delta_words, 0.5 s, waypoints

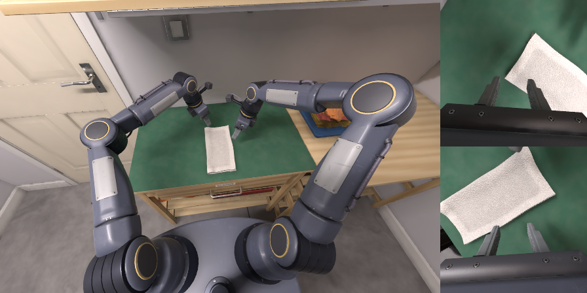R 72 561 480, -27 96 3, 33 6 94, 47. L -71 568 559, 25 96 12, 60 -6 -80, 47. Base. Head -7 54. Camera 1451, 0 81 58, 100 0 0

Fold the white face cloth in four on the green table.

R left 41 down 38 away 92 tipnear 2 ccw 25 L left 3 down 30 away 5 tipnear 2 cw 29
